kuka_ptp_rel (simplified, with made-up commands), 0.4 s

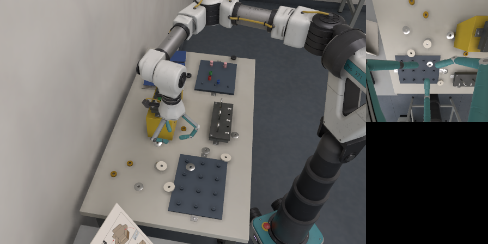R joints 87 53 -92 97 -93 86 14, 511 -225 172, -1 0 -100, -86 -50 0, 45, tips 0 -29 168, 25 15 168, -25 15 168. Torso joints 481. Base. Camera 743 461 1063, -25 -63 -74, -94 35 2

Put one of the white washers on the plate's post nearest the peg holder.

PTP_REL {A1 0.55, A2 -4.17, A3 -0.11, A4 -6.26, A5 0.65, A6 0.18, A7 -2.12}
GRIP(45.3)
